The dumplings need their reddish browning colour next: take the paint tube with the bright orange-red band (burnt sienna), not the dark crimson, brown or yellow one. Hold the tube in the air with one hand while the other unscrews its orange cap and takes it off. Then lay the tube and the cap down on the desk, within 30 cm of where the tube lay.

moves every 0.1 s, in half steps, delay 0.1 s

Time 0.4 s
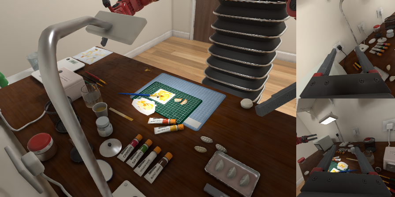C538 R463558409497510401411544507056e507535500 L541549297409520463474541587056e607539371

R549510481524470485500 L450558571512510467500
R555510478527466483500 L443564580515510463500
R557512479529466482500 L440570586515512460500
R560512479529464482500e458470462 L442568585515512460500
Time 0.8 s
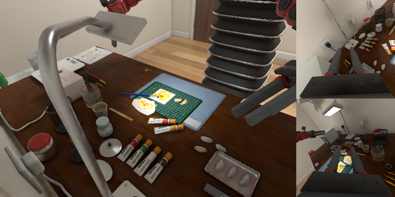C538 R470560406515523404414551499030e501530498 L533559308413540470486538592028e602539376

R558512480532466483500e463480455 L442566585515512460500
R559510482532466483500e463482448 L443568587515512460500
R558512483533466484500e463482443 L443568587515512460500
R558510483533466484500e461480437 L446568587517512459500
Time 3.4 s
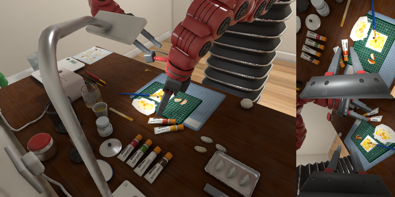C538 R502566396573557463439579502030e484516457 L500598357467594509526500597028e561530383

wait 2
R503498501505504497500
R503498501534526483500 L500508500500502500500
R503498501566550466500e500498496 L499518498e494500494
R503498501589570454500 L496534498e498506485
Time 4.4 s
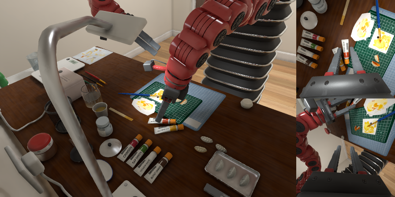C538 R502566396573557463473574561030e484516457 L500604356468594509527500596028e560531380

R503496501598576449500 L500516500e498504497
R503496501570556464500 L501508502498500501500
hold
hold
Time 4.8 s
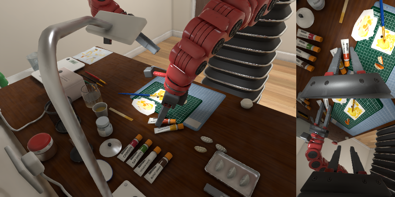C538 R502566396574557463530522593030e484516457 L499609356467594509527500596028e560532380

L501500502500500500496
hold
hold
L502496499500500500496
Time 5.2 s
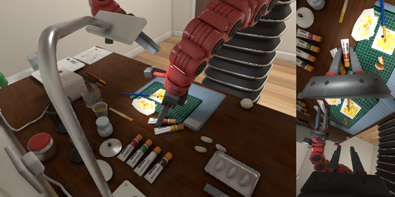C538 R502566396573557462535516592030e485516457 L499609356467594509527500596024e560532380

hold
L502496499500500500496
hold
L501498502500500500496
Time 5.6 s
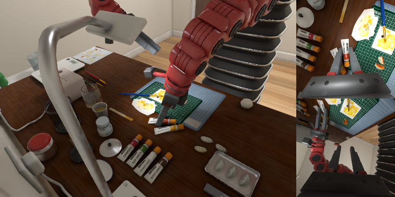C538 R502566396573557462535516592030e485516457 L499609356468594509527500596021e560532380

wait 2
R503498501528522485500e498504497 L501490502
R503498501556542473500e495506496 L504482502498500501500
R501498502576558463500 L508468509496498500500
R501498502582564458500 L517458520489498502500
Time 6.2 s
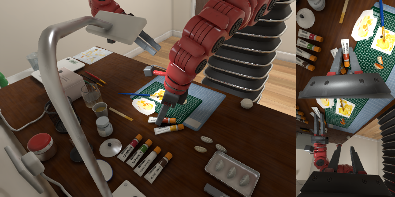C538 R502566396573557463548495588030e484516457 L499608357467594509527501596021e560532380

R503498501582566458500 L532452537479494501500
R503498501584566457500e499506498 L549452552471490502500e542524632
R503498501584566457500 L563454564464486499500
R501496502584566457500e496508500 L570454567460484499500
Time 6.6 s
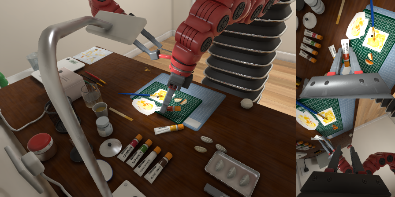C538 R502566396573557463567451556030e485515457 L503601362466594499525510596021e565535394

R500496500584566457500 L575456571460484499500
R502498499579562461500 L574454570458484500500
R502498499558544471500 L573454568458484500500
R503498501531524486500 L568456564460486499500
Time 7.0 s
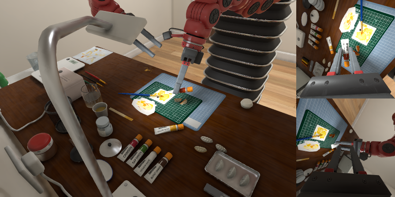C538 R502566396573557463559420493030e485516457 L516592375467590472515534593021e577538420

L555464551467488499500
R503498501502502499500 L538472535473498498500
L522482520472530482500e535508495
L511492510467568462500
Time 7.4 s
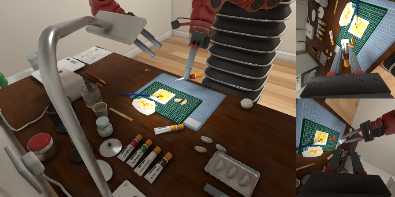C538 R502566396573557463555418482030e485515457 L525586383469583454512551585021e590538434

L506496501462594446500
L504500500462606439500
L503498501461608437500
L503498501460610435500
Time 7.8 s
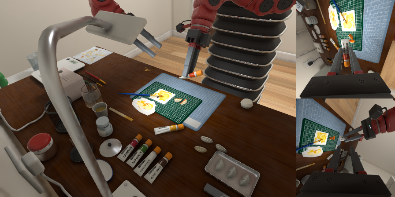C538 R502566396573557463555418482030e485515456 L525586384469583453566554552021e594540426

L501496502459610438500e499492418
Re499506503 L501496502459610438500
R508502497 L501498502459608438500
R515508493 L500498500459608438500
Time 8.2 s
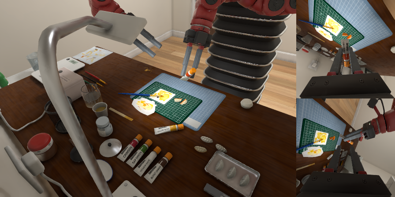C538 R502566396573557463555418482030e485515456 L526586384469583453595528488021e595540412

R528518488 L500498500459608438500
R538528481 L503498501461610437500
R547534478 L503498501461610437500
R549536477 L503498501461608437500
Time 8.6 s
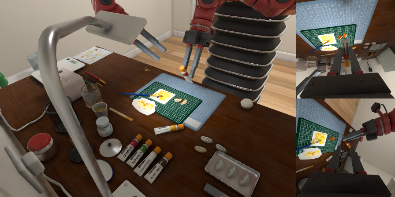C538 R507570394573557463555418482030e486518456 L525586384469583453570487430021e593535401

R540528480 L503498501459608438500e473450444
R529520487 L503496501462602441505
R516510492 L503496501471574457500
hold
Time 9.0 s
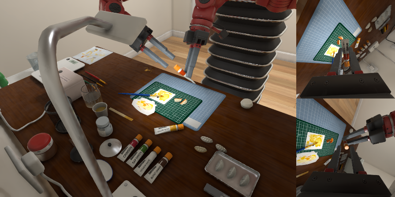C538 R513575391573557463554418482030e490522455 L526586384469583453508453412021e589528392

hold
L501498502
hold
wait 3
R506500499508504497500
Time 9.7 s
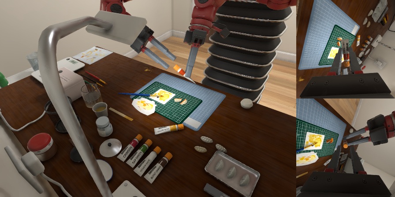C538 R513575390573557463555418482030e490523455 L526586384470583453496449414021e588525390

R512504497513510494500
R519510493518514491500
R524514492520514490500
R524514492515510493500
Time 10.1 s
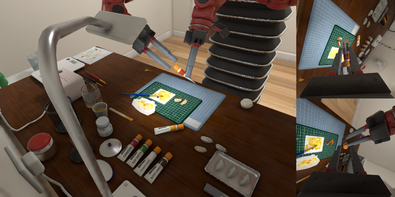C538 R515577389573557463551418473030e491523455 L526586384470583453496449414021e588525390

R521512492
hold
hold
hold
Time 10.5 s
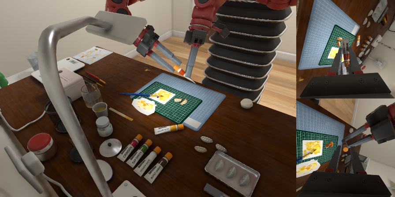C538 R518579388573557463548418467030e492524454 L526586384470583453496449414021e588525390

R503498501500500500470
hold
hold
hold
hold
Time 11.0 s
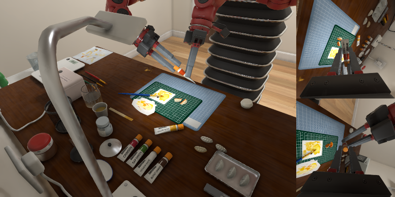C538 R518579388573557463548418467016e492524454 L526586384470583453496449414021e588525390

hold
L501498502500502500500
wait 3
R502498499466474517500 L501498502503502498500
R502498499433448532500 L501498502505504497500
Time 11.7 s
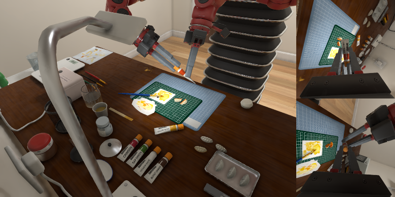C538 R518579388573558463548418467016e492524454 L526586384470583453496449414021e588525390

R502498499408428545500 L501498502508506497500
R503498501399424550500 L501498502510508496500
R503498501398422551500 L502498503510508496500
R503498501398422551500 L502500503510508496500
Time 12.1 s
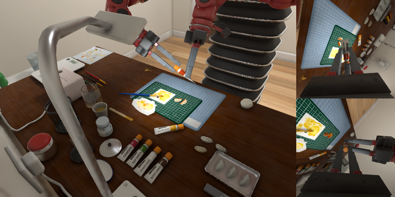C538 R518579388573557463568433531016e493526453 L526586383470585457492453412021e589524389

R503498501398420551500 L502500503510508496500
R503498501398420551500 L501500502510508496500
R503496501397420550500 L501500502509508495500
R503496501397420550500 L503500501509506495500
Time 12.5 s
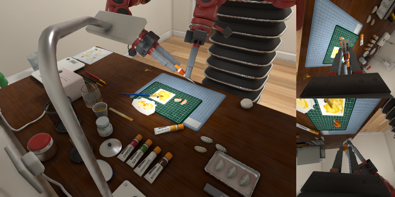C538 R518579388573558463556480580016e493527454 L526586384470588463487458410021e590524387

R503496501397420550500 L503500501509506495500
R504498500397420550500 L503500501509506495500
R503498501397420550500 L503500501510508496500
R503498501397420550500 L501498502510506496500
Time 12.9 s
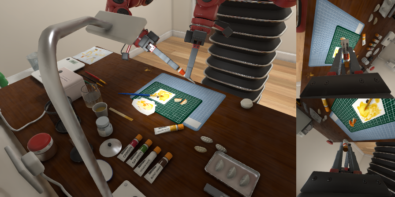C538 R518579388573557463503551586016e493529454 L526586384472591469482463409021e590523385

R503498501397422550500 L501498502510506496500
R503496501397422550500 L501498502510506496500
R503496501397420550500 L500498500510508496500
R501496502398420551500 L501498502510508496500
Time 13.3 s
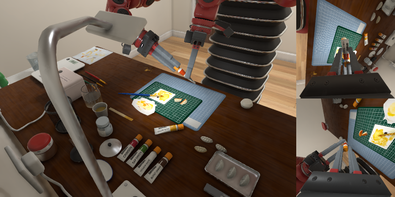C538 R518579388573557463454582534016e494530454 L526586384473593475478469408021e590522383

R503498501398420551500 L501500502510506496500
R503498501397420550500 L501500502508506497500
R504498502397420550500 L501500502508506497500
R503496501397420550500 L501498502510506496500
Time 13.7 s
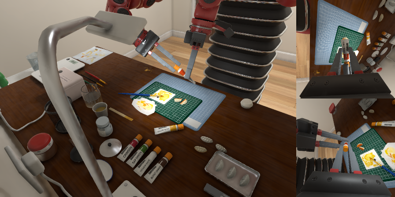C538 R518579388573557464432562461016e494531454 L526586384475595481473474407021e590522381

R503498501397420550500 L501500502510506496500
R503498501397420550500 L501500502510506496500
R503498501398420551500 L501500502508506497500
R503496501398420551500e496494498 L501498502509508495500
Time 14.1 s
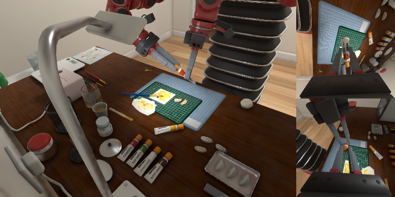C538 R518579388573557463453504412016e495532454 L526586384476596487469480407021e590521380

R503496501398420551500 L503500501509508495500
R503498501401422549500 L504500500509508495500
R503498501418434542500 L504502500
R501496502435448531500 L504502500504504500500
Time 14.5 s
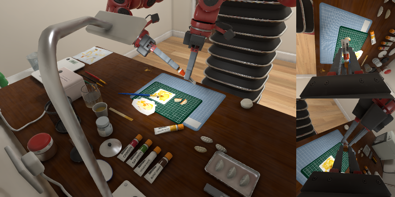C538 R518579388573558463502444417016e494531454 L526586384479597493464485408021e589521378

R501496502448460525500 L506502499503504498500
R501496502454466521500 L506502499503504498500
R501498502466474517500e509514492 L506502499503502498500
R500498500
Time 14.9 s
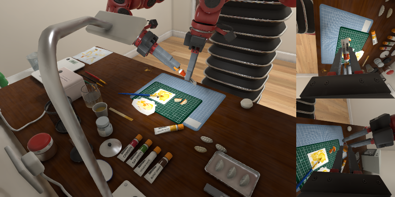C538 R518579388573557463530424442016e495532454 L527586383479598495462488408021e589521377

hold
hold
R501498502 L501498502
hold
hold
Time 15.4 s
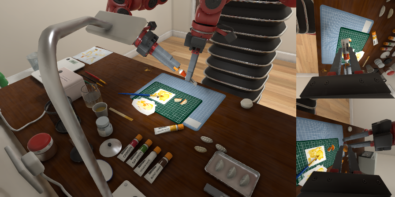C538 R518579388573557463534422448016e496533453 L527587383480598496462489408021e590521377

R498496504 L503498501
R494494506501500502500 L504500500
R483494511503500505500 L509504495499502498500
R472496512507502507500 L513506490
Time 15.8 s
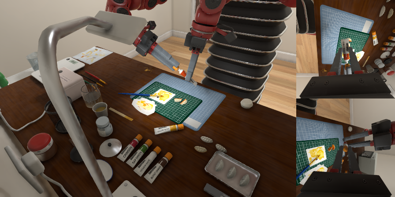C538 R517578388573557463535422447016e495533453 L527587383480598496462489408021e590521377

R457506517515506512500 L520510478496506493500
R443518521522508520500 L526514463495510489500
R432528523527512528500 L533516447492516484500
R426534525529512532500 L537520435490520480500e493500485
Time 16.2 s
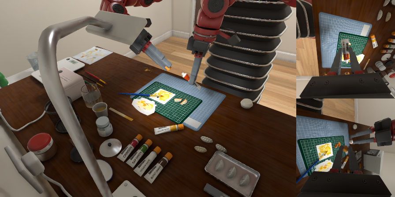C538 R509580391567566466539430440016e493530454 L530589379484599495458489410021e590521376

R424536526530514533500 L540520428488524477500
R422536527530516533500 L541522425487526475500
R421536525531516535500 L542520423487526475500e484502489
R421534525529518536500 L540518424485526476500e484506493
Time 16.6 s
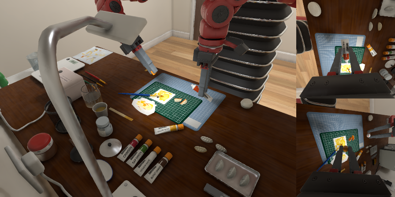C538 R497587396551582474544450426017e490525453 L537593367496600491445491417021e589520373

R422534527528518537500 L542520423487524475500
R424532528527518535500 L542520423487524475500
R421532528525518536500 L540518421485524476500e481506495
R422532527525518536500 L540518424485526476500e481512500
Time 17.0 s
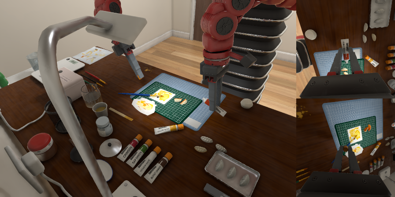C538 R483593400531594485544471415016e490522451 L544597354509598485432494427021e586521371

R422534527523518537500 L537522430486524478500
R425534527523520537500 L531528441490520480500
R434538527518516533500 L523534458492514486500
R447542521515514528500 L514536473495510491500
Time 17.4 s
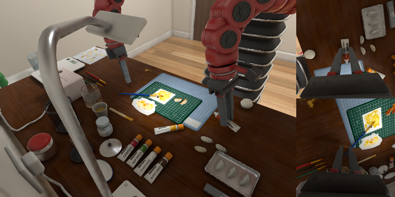C538 R472598403513599494539489409016e492521447 L549601343517596478424499435021e584523371

R467546516509508518500 L509534488495506496500
R484546508 L504528495
R498536504 L503520501
R502524503 L500512500
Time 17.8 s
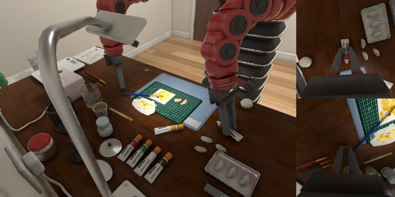C538 R464606406501600500534500406016e494523443 L551608340520595475421501439021e581526373

hold
hold
L501498502
hold
hold
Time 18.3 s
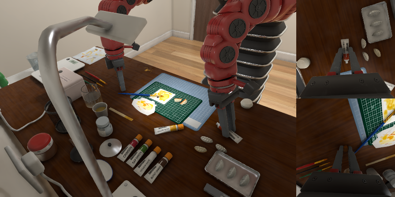C538 R464609406500600500534500406016e495524442 L551609340520595474421500439021e581527373

R501498502500500500514 L501498502500500500514
hold
hold
hold
hold
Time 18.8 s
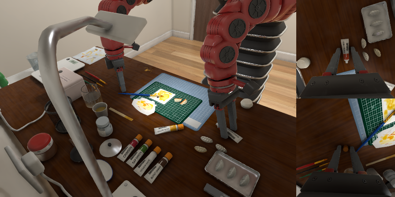C538 R464609406500600500534500406030e495524442 L551609340520595474421500439035e581527373

hold
R503494501 L503494501
R503488501 L503488501
R501474502500500500540 L501476502500500500540
R500456500500502500540 L498456504500498500540
R498436501500502500540 L497436507500500500540
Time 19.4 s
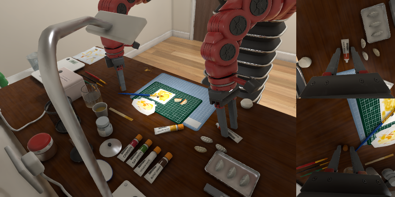C538 R464606406500600500534500406030e495524443 L551607340520595474421500439035e581526373

R500420500500500500540 L495420508500500500538
R503418501500500500531 L496420509
R501432502 L495432508e499476491
R503454501 L499454506
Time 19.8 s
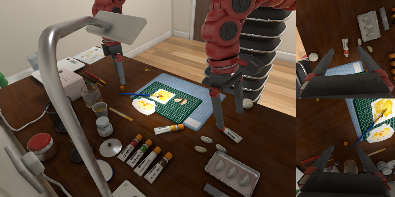C538 R464594406499600500534500406080e492519447 L550595341520595474421499439080e583520370

R502474499 L499474503
hold
R500494500
hold
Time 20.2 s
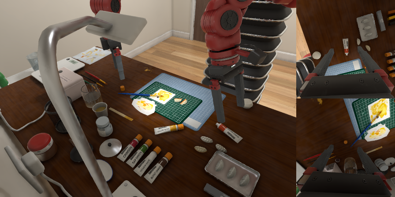C538 R464590406500600500533500406080e491516448 L549591342520595474421500439080e583519370

hold
hold
hold
hold
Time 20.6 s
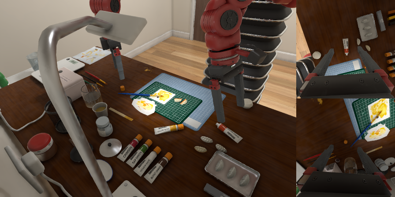C538 R464590406500600500533500406080e491516447 L549590342520595474421500439080e583519370

hold
hold
hold
hold
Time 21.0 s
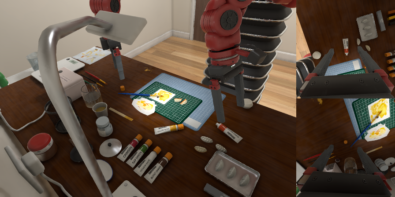C538 R464590406500600500533500406080e491516447 L549590342520595474421500439080e583519370

done
